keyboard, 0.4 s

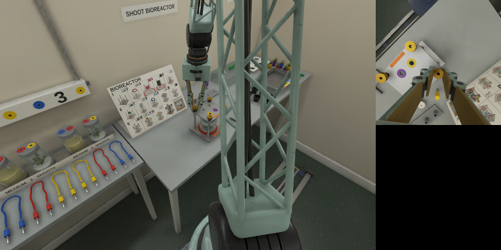R 40 550 718, 0 100 0, -99 0 13, 25. Base. Camera 738, 0 69 72, 100 0 0

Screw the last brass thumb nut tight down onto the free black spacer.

> e36 x3
